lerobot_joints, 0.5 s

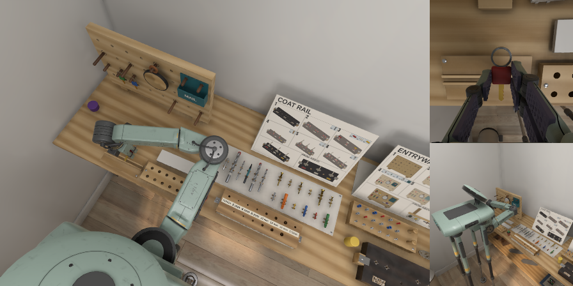R joints 9 100 -82 121 -85 95 112, 508 325 86, 15 0 -99, 1 -100 0, 27. Torso joints 607. Base. Camera 278 -110 1100, 39 11 -92, 43 -90 7
{"j1.pos": 8.7, "j2.pos": 99.7, "j3.pos": -82.1, "j4.pos": 121.0, "j5.pos": -85.5, "j6.pos": 94.9, "j7.pos": 112.2, "grip.pos": 23, "t1.pos": 606.5, "forward.pos": 0.0, "left.pos": 0.0, "turn_left.pos": 0.0}

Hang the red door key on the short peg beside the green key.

{"j1.pos": -3.6, "j2.pos": 107.0, "j3.pos": -90.7, "j4.pos": 113.4, "j5.pos": -102.5, "j6.pos": 95.8, "j7.pos": 115.4, "grip.pos": 19, "t1.pos": 606.6, "forward.pos": 0.0, "left.pos": 0.0, "turn_left.pos": 0.0}
